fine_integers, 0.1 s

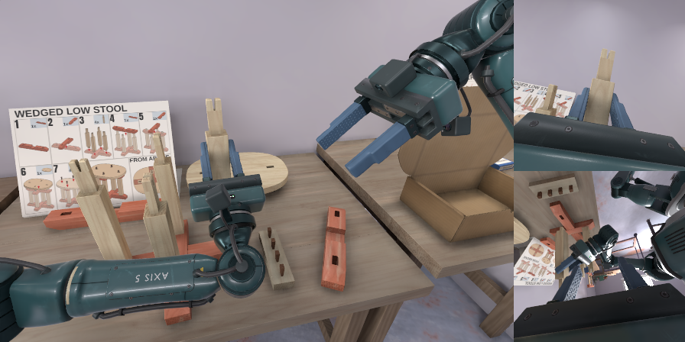R 377 -189 324, -2 75 -66, -100 -4 -1, 66. L 518 -38 276, 88 4 47, 4 -100 0, 36. Base. Camera 117 -19 468, 84 -19 -51, -22 -98 0
37676,-18867,32447,-17560,16820,7841,6567,51838,-3785,27607,-15899,-307,-26628,3568,0,0,0

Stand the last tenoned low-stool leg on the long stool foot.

37658,-18862,32472,-17563,16815,7842,6567,51413,-3885,23689,-15688,-217,-26793,2596,-3,7,-4
